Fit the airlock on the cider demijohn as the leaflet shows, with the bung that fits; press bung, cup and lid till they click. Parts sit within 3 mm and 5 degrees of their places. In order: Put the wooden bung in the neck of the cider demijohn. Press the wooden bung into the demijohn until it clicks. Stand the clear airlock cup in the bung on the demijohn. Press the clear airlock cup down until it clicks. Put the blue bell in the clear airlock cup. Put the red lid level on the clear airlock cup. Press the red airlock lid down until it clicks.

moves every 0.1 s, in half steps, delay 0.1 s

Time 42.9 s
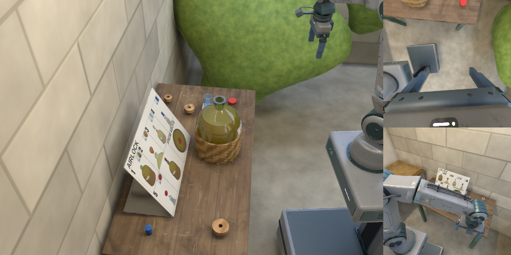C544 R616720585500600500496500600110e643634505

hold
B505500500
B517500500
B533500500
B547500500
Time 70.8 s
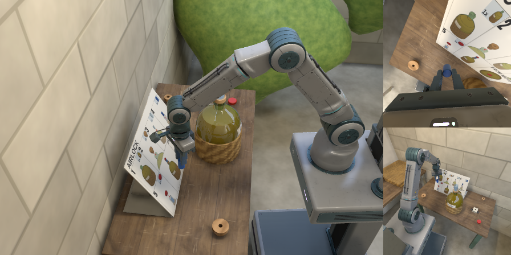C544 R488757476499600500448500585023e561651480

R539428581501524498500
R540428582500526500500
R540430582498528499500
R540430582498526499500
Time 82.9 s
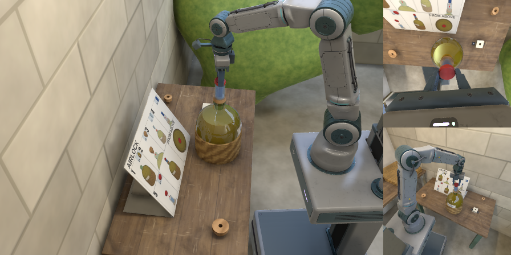C544 R522724540500600500497500600041e593636496

hold
R502496497
R502504497
R501512498
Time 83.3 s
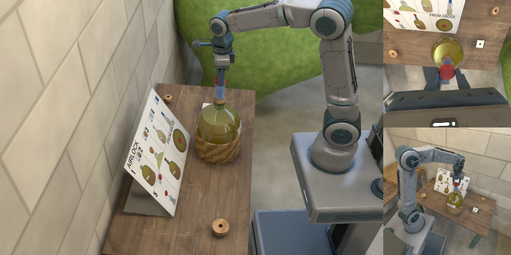C544 R522723539500600500497500600041e593636496

hold
hold
hold
R498498499
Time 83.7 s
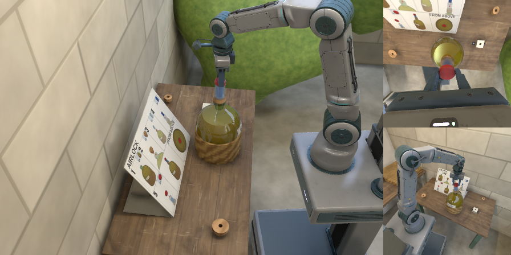C544 R522724540500600500497500600041e593636496

R498492499
R500492500
R504496501
R503506502
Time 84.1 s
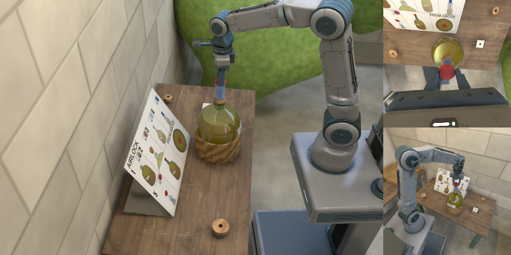C544 R522723540500600500497500600041e593636496

R502512501
R500510500
hold
hold
R500508500
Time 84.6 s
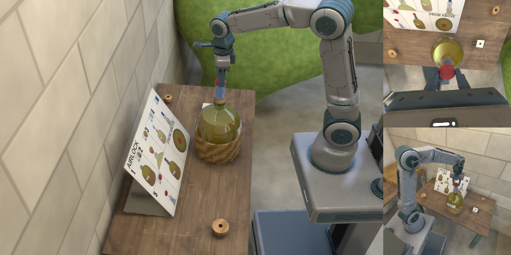C544 R522724540500600500497500600041e593636496

R500508500500500500510
hold
hold
R496486499
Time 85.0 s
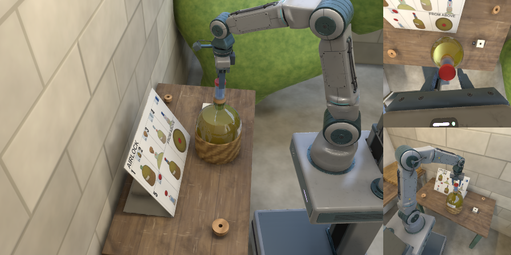C544 R522725540500600500497500600051e593636496

R494474498500500500469
R496478499
hold
hold
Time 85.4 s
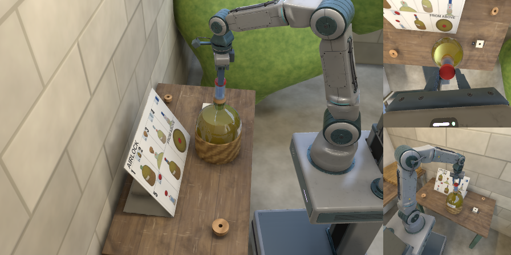C544 R522722540500600500497500600040e593636495

R500502500
R500508500
R500518500
R500522500
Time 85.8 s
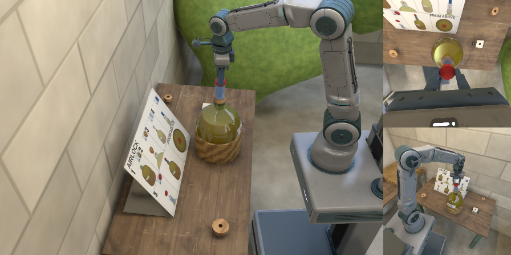C544 R521723540500600500497500600040e593636496

R500520500
R500524500
R498528499
hold
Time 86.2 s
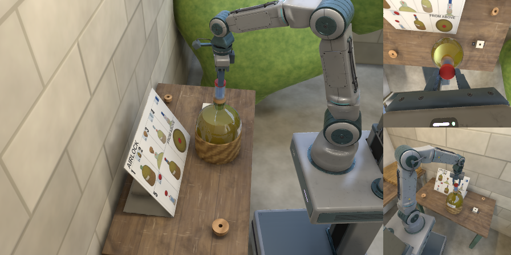C544 R522724540499600500497500600040e593636496

hold
R498504499
R501480498
R508452493
R517428488499500502537
